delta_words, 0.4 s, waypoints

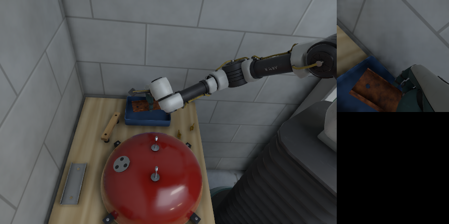R -9 734 701, 0 100 2, -24 -2 97, 35, tips 15 12 125, 15 79 125, 6 45 63, -10 42 56, -22 42 51. Base. Camera 808, 8 74 66, 99 -11 0

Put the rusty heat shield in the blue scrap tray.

R left 1 down 37 away 1 tipnear 1 cw 1 close 16t501519498i502482497m500500501r500500500l500500500 B500500500
